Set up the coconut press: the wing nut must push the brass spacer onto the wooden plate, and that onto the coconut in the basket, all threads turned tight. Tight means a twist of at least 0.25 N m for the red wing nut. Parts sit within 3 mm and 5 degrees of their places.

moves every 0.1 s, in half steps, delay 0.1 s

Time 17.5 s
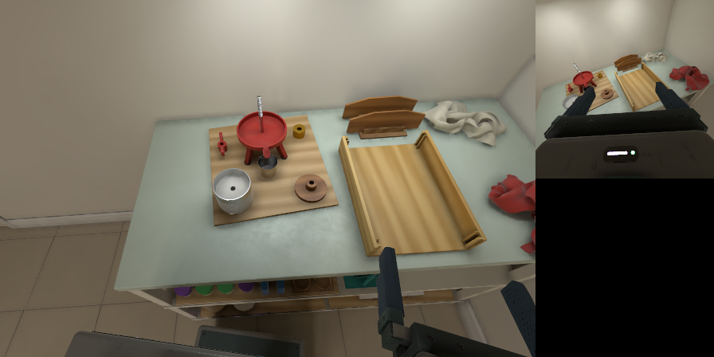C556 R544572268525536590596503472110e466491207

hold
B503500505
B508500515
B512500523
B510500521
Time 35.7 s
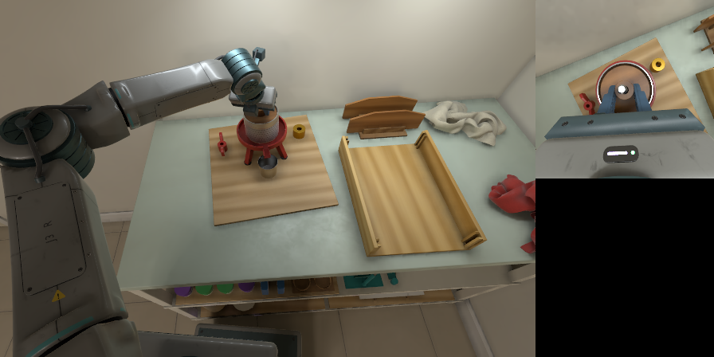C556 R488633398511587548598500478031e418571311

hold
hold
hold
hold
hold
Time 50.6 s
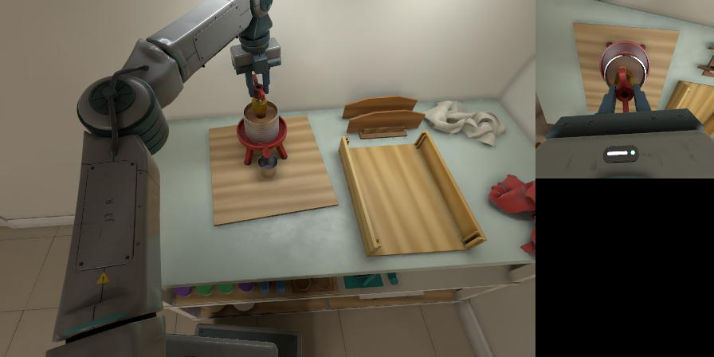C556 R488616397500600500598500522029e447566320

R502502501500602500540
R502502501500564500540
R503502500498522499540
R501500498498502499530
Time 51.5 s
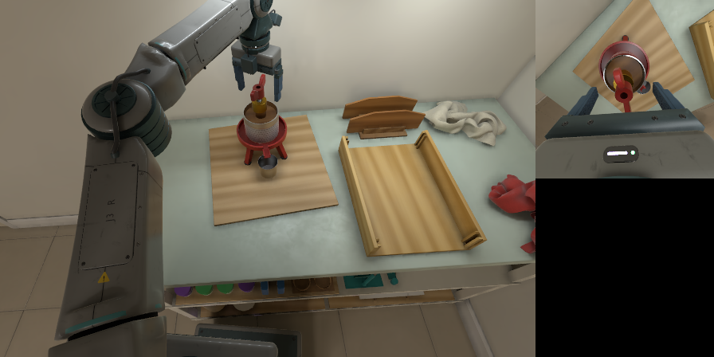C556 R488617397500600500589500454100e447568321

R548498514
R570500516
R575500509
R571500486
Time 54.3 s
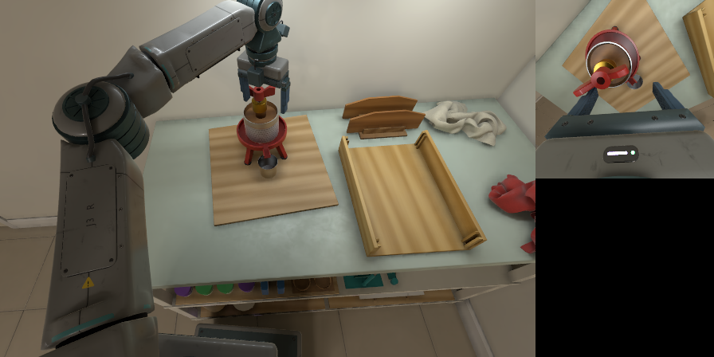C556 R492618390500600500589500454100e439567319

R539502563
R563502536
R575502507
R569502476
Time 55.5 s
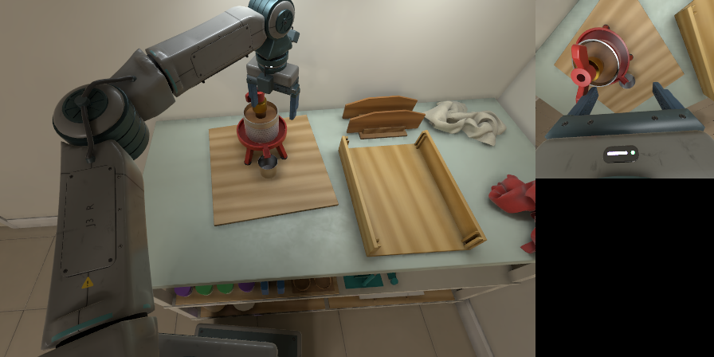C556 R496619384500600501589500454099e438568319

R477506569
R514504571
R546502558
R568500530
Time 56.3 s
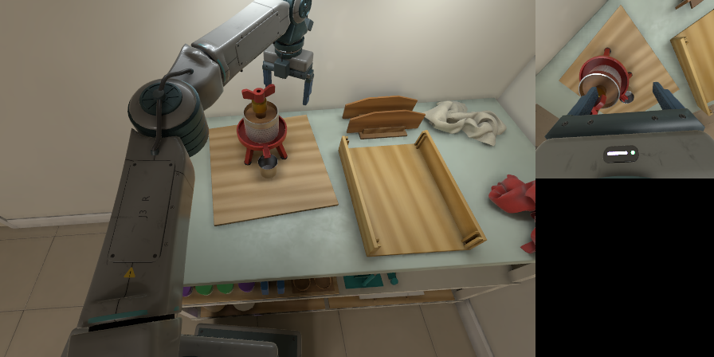C556 R508620395499600500589501455100e461570323

R487500427e413498486
R474500440e425500485
R474500453
R476500460
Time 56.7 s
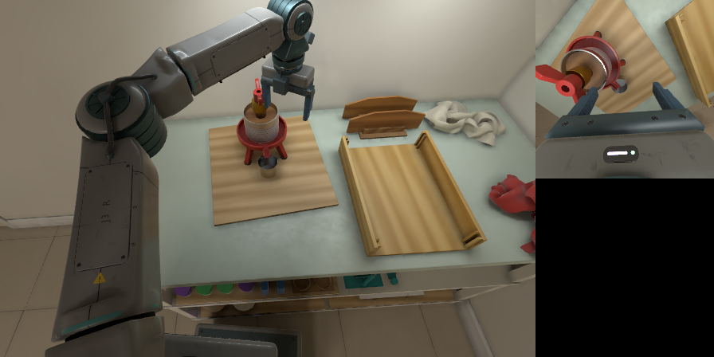C556 R506620382500600501589501454100e445568321

R472500464
R446500487
R419500517
R422500555e487510497
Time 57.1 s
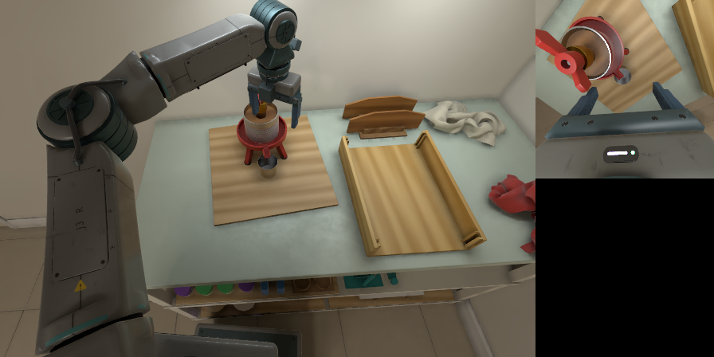C556 R496620377500600501589501454100e434567317

R445500584498500499460e528516513
R481502590500500500460e565510525
R508500579502500501468e585506528
R515498545e560506518
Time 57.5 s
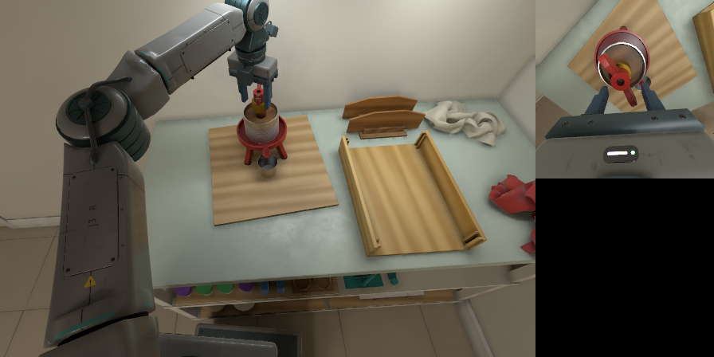C556 R487620394501600500589499455060e438569319

hold
hold
hold
R502500501
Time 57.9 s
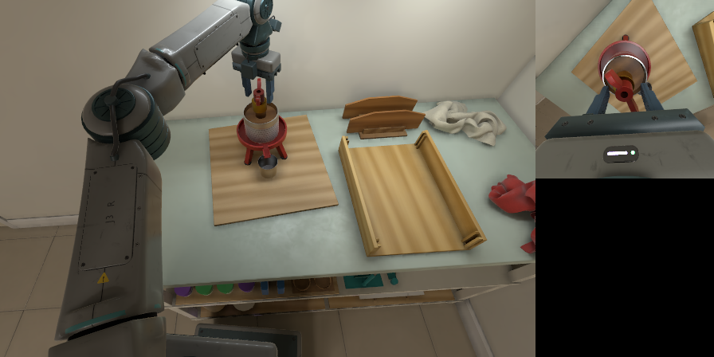C556 R488620397500600500589500454056e446570321

hold
hold
hold
R500500500500500500460
R500500500500500500460
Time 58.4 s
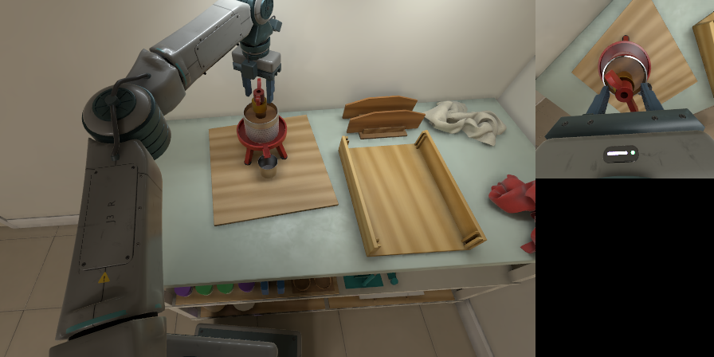C556 R488620397500600500589500454053e446570321

R500500500500500500462
hold
R501500498500506500500
R501500498500540500500
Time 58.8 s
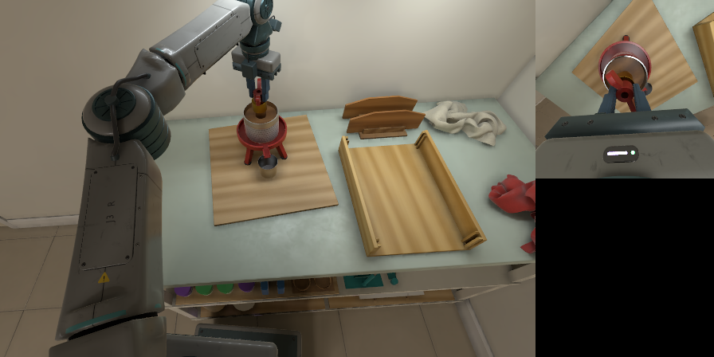C556 R488620398500600500589500454029e446570321

R501500498500576500500
R501500498498592499500
R500500500498596499500
R500500500498596499500
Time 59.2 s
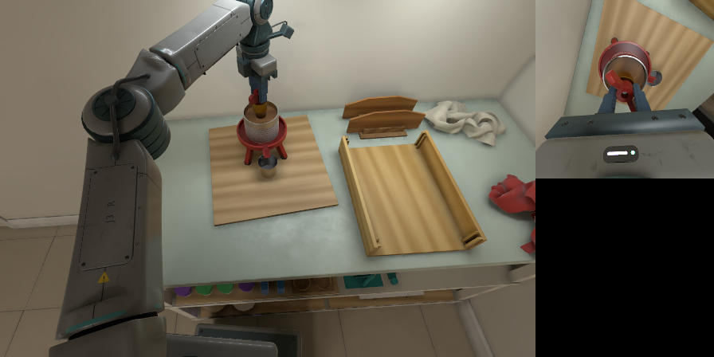C556 R488620398500600501551500414029e446570321

R500500500500594500500
R501500498500594500500
R501500498500594500500e500508503
R501500498500594500500
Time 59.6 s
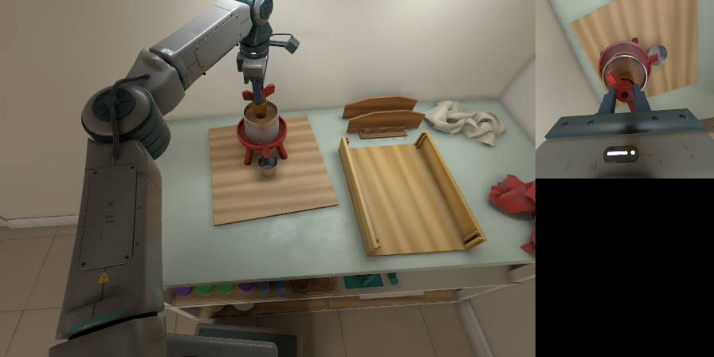C556 R488620398500600501482501402029e445570321

R501500498500594500500
R501500498500596500500
R501500498499596502500
R501500498499594502500
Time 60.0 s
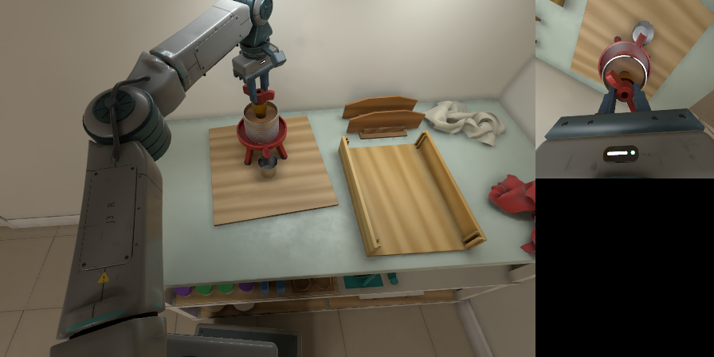C556 R488620398500600501421501438029e445571321

R501498498499590502500
R500498500499572502500e503508500
R500498500500552500500
R500500500500528500500
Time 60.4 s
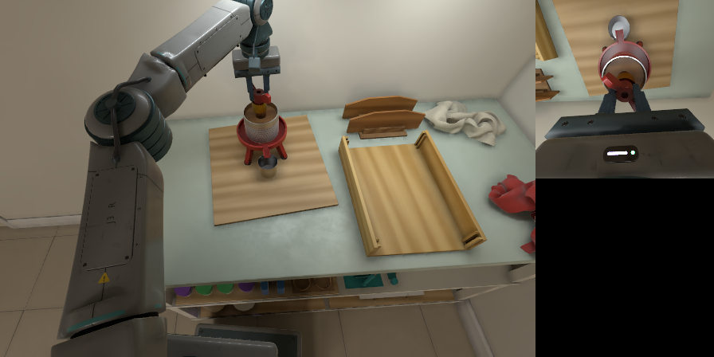C556 R488620398500600500400500492029e445572321

hold
R501500498500506500500
hold
R501500498500506500527
hold
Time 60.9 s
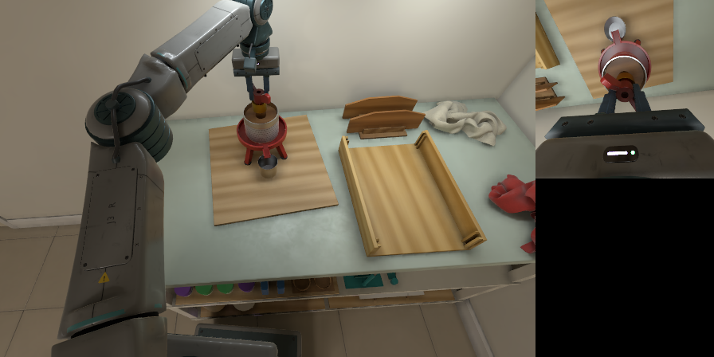C556 R488620398500600500400500498029e445572321

hold
hold
R499496502
R499476502
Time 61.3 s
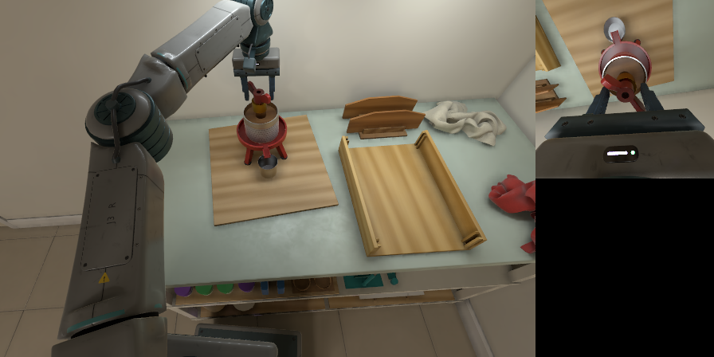C556 R488620397500600500400500501056e445572321

R498454499
R499432494506500499500
R499422489514500499500
R494434469520500498500
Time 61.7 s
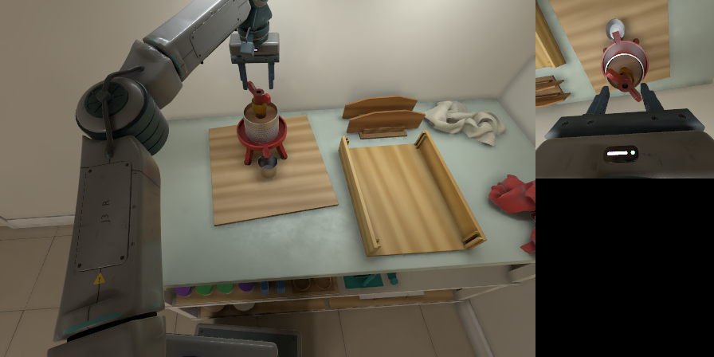C556 R488609397501600504400500501056e446567320

R492454447527500496500
R490474430529500496500e385484448
R490486420532500495500e391496444
R494492422529500496500e406498444
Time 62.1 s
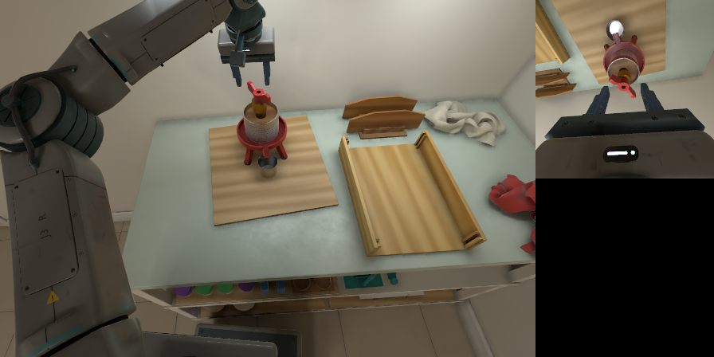C556 R486600385503597524400503501056e426560312

R494492428527500496500e425498449
R496494445521500496500e448498460
R496496463513500497500
R498500483506500499500
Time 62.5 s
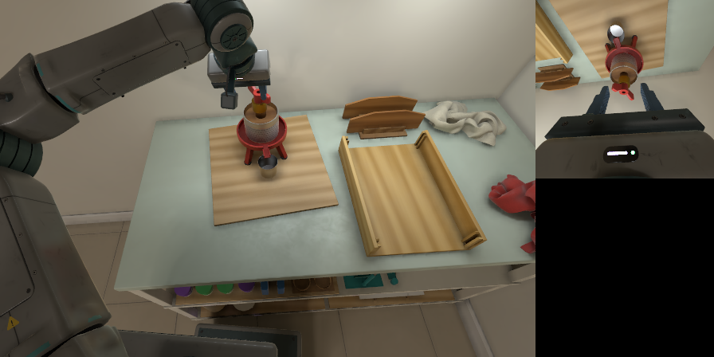C556 R485598371505591542400505502056e409560302

hold
hold
hold
hold
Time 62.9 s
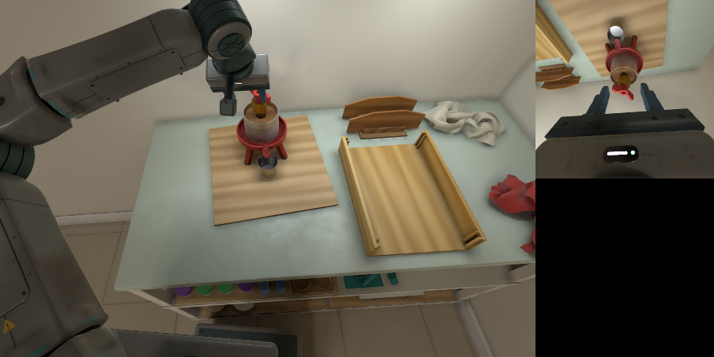C556 R484598370505590543400505502056e407559300

hold
hold
hold
hold
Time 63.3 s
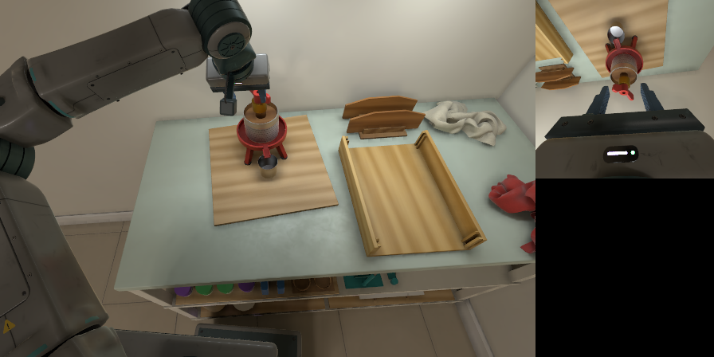C556 R484598370505590543400505502056e407559300

hold
hold
hold
hold
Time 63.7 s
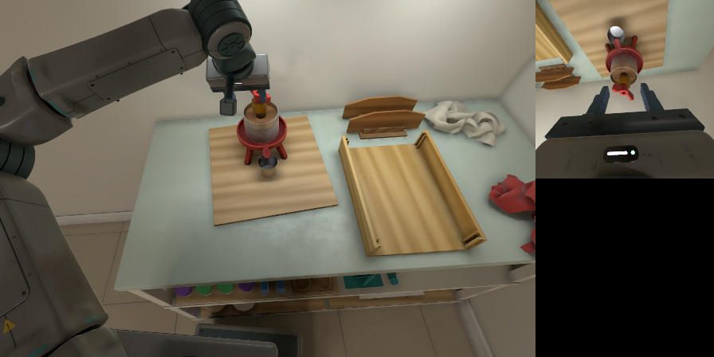C556 R484598370505590543400505502056e407559300

done
